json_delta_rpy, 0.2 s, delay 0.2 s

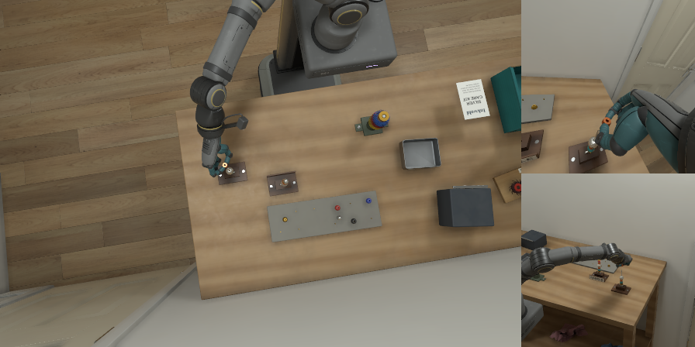R 453 -399 152, 32 33 -89, 73 -68 1, 3, tips 15 27 90, 15 49 91, 6 37 53. Base. Camera 579 -324 1011, -11 2 -99, 16 99 0

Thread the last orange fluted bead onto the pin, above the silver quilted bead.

{"arm": {"position": {"x": 0.0, "y": -0.8, "z": -0.6}, "grip": 0.00}}
